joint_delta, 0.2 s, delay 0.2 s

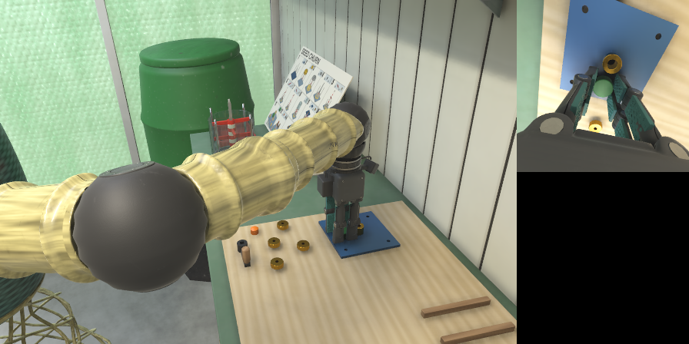R joints 112 46 64 92 -75 -79 48, 812 -281 33, 0 1 -100, -10 -99 -1, 27. Torso joints 527. Base. Camera 445 -900 555, 26 84 -47, 94 -33 -6

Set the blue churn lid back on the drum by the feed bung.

R519499512496514473498473 B500500500
